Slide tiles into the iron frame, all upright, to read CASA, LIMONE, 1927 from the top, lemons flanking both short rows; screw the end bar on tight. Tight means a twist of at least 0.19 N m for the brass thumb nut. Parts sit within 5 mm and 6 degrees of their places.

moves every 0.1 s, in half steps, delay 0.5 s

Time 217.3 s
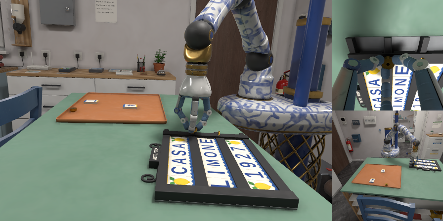C514 R521557425500600500578500437017t500484644i514509645m484504645e560456485

R502502500502610500500
R502502500502610502500t500527482i462480469m532483474
R502502498500608502500
R502502498500608500500i459484469m528482476e528508477
R502502496502610500500
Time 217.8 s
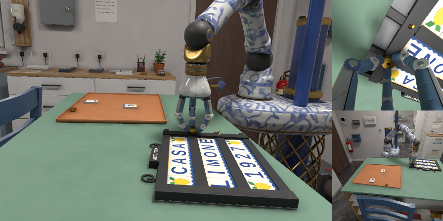C514 R521557425500600500486500401017t500485644i517507646m486507645e566456480

R500502496502610502500i458485469m528482476
R498502496500608502500
R496502498500610502500
R496502498502610500500t501528482i459483468m530483475
R494502500502608500500t501528482i459482467m531484474
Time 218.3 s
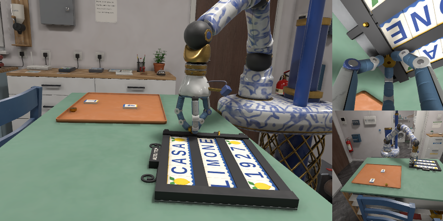C514 R521557425500600500407500462017t500484644i520504646m490509644e573457476

R494502500500608502500
R494502502500608502500
R494502504502608500500e520522478
R494502504502606500500t501521488i469484478m527488482
R496502504500588500500t500508496i489493494m511497495
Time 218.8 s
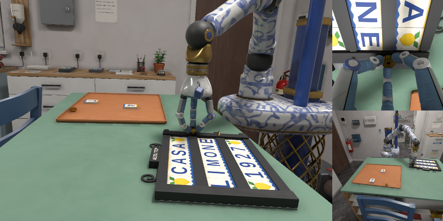C514 R522557425500600500421500562017t500484644i518507646m487507645e579460471

R496502506500564500500t500499500i502499500m502501500
R498500506502532500500t500499500i503499500m501502500
R498498504502500500500t500499499i503500500m501502499
R496498504500470500500t500499499i503501500m500502499
R498496504500446500500t500498499i504502500m499503499
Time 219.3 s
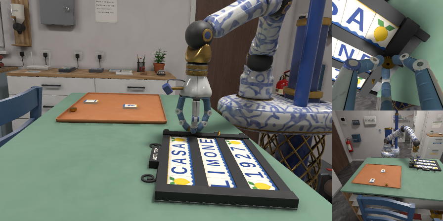C514 R521557424500600500512500599017t500484644i514510645m484504645e585464466

R500496502500418500500t500498500m501504499
R500498500500394500500t500498500e484486514
R500500500500386500500t500499500m500501500
R502500500500384498500
R500500502500384498500m498501501
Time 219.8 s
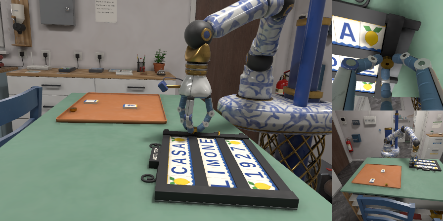C514 R521556424500600500535500594023t500481645i517509646m481505646e585465465

R500498500498384500500t500499501i501501500m497502501
R500498500498386500500e482488516
R500498500500384498500t500499502i501501501m498502501
R500500500500382498500t500498501
R500500500500384500500m499502501
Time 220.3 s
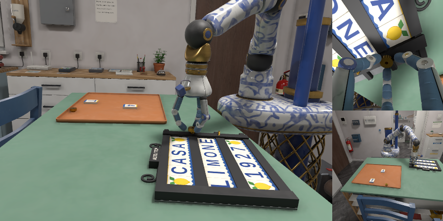C514 R521556425500600500450499586028t500478645i521511646m481509645e581461469

R500498500500384500500
R500500500500386498500
R500500500498384498500
R500498500498386500500
R500498500500384500500e482498514
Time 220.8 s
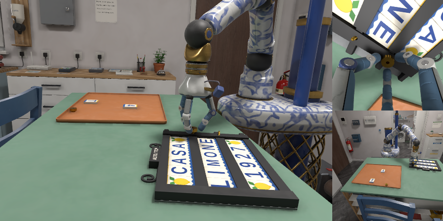C514 R521556425500600500402500482033t500476646i522512646m478511646e574457474

R500500500500384500500
R500500500500384500500
R500500502500386500500
R502500500500384500500
R502500500500384498500
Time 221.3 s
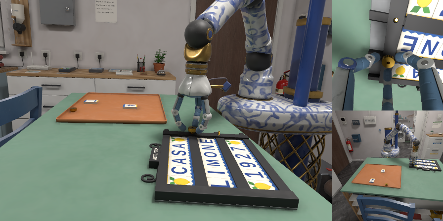C514 R521556425500600500472500404034t500475646i522512647m478513647e567455480

R500498502500386498500
R498498500500386500500e482504514
R500500500500384500500
R502500500500388500500t500502500i498499500m502499500
R500500500498410500500t500504499i494497498m507496498
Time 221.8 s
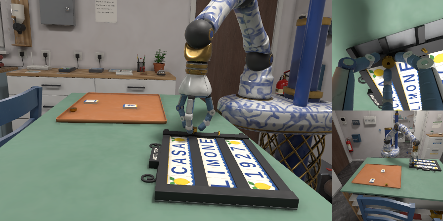C514 R521556425500600500573500432034t500475646i522512647m478513647e561455485

R500500500498436500500t500501500i499500500m502499500
R500500500500468500500
R500500502500490500500i502501501
hold
R500498500
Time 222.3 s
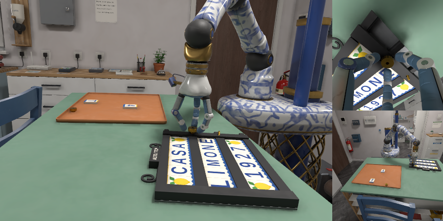C514 R521556425500600501594500533034t500475646i522512647m478513647e555457489

Rt500502500i498499500m502499500
R500500500500502500500t500504500i496497500m504497500
R500502500t500504500i495497500
R500500500500504500500t500504500i495497500m504498500
R500500500500506500500t500501500i499500499m502499499
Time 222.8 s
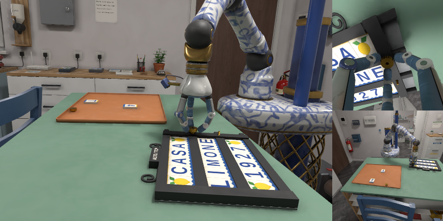C514 R521556425500600500580500560030t500477646i520512647m481511647e553457491

R500500500500514500500t500507497i489494494m512493494
R500500500500528500500t500516491i478488485m523487485
R500500500500560500500t500522487i471484479m529483479
R498498500500592500500t500523486i470484478m529482477
R498498500500606500500t500526484i467482474m532479473
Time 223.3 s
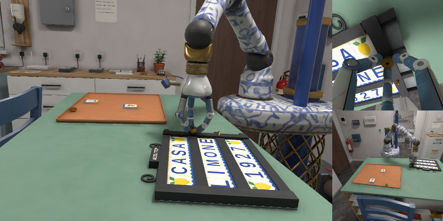C514 R521556425500600500581500558023t500481646i517509647m483510647e553457490

R498498502500608500500t500528482i465480470m533477469e528494481
R498498502502608500500
R498498502502608500500
R498498502500610500500
R498498502500610502500
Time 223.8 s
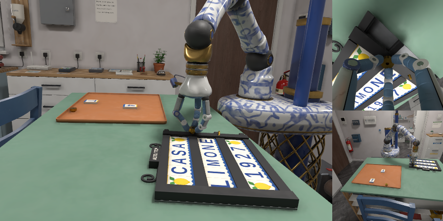C514 R521557425500600500600500507018t500483645i515508645m487510645e555457489

R498498502502610500500
R498498502502610500500
R498498502502608500500m532476470
R498498504500608500500
R498498504500608502500e526500480
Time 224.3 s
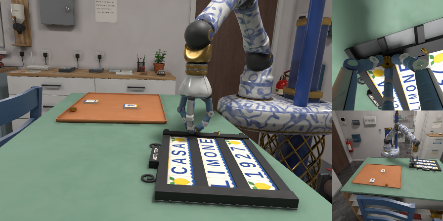C514 R521557424500600500565499424017t500483645i514508645m487510645e562456484

R500498504502608502500
R500498504502608500500
R498498504500608500500
R498498504500610500500m531475470
R500498504500610500500
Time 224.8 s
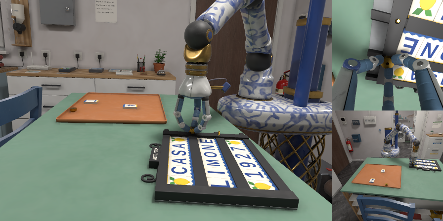C514 R521557424500600500457500410017t500483645i515508645m487510645e568456479

R500498502502610502500e528510479
R500498502502610502500
R500498502500608500500
R500498504500608500500
R500498502502608500500
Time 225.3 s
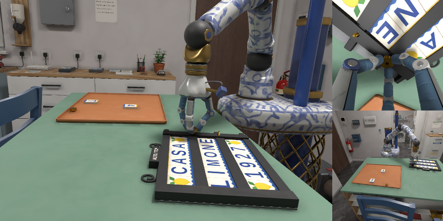C514 R521557424500600500400500491017t500483645i515508645m487509645e574457475

R500498502502608502500t500529481i466481471e524518478
R500498502500608502500
R498498502500606500500t500523487i473485481m526482480
R498498502500588500500t500508497i490494495m510493495
R498498500502564500500t500499500i501500500m501500500
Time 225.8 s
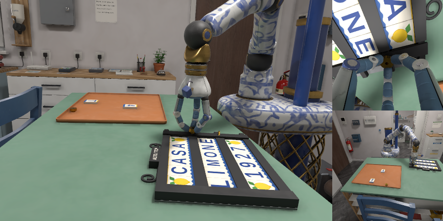C514 R521557425500600500442500581017t500482645i514508645m487508645e580460470

R498498500502532500500t500499500m500500499
R498498500500500500500t500498499i502500499m500500499
R500498502500470500500t500498500i502500500m500500499
R500498502500446500500t500496500i503501500m499500499
R500498500500418500500m499501499e492490510
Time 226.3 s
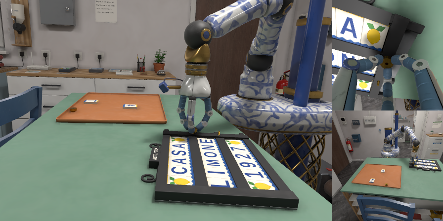C514 R521557425500600499525500597018t500482645i513508645m485509646e585464465

R500500500500396500500t500499500
R500500500500386500500t500501500
R500498500498384500500t500501500i502501500m498501500
R500498500498386500500t500499501i503502501m497501501
R500498500500384500500t500498501i503502501
